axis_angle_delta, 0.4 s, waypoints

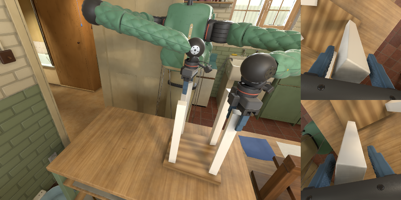R 542 155 351, -1 0 -100, 99 -13 -1, 60. L 723 372 352, 0 0 -100, 91 41 0, 60. Camera 1242 252 700, -78 -34 -53, -41 91 3

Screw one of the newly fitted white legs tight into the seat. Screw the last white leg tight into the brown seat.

right position: 0.0 0.0 0.0; rotation: 0.00 0.00 1.00 51.3
left position: 0.0 0.0 0.0; rotation: 0.00 0.00 1.00 51.1
